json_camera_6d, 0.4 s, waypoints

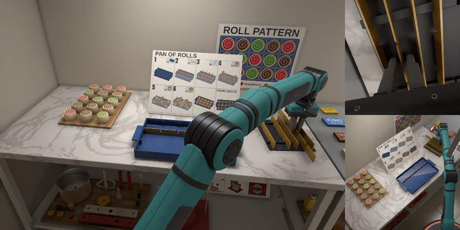R 515 58 1015, -2 85 52, -100 -3 0, 16. Base. Camera 599, 2 -85 -52
{"arm": {"position": [0.515, 0.058, 1.015], "rotation": [-0.014, 0.521, -0.854, -1.000, -0.025, 0.000], "gripper": 0.016}, "base": [0.000, 0.000, 0.000]}

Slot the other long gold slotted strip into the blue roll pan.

{"arm": {"position": [0.515, 0.059, 1.015], "rotation": [-0.013, 0.521, -0.853, -1.000, -0.024, 0.001], "gripper": 0.000}, "base": [0.000, 0.000, 0.000]}
